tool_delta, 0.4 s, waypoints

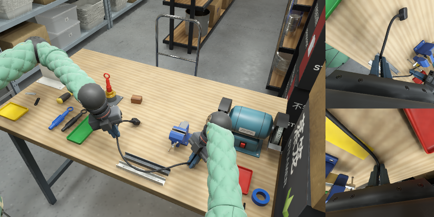R 109 815 596, -41 90 -15, 52 9 -85, 6. L -181 722 667, 24 97 10, 96 -25 14, 6. Camera 833, 0 66 75, 100 0 0

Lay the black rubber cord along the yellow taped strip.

R497498502495532486494 L499497504499500499494
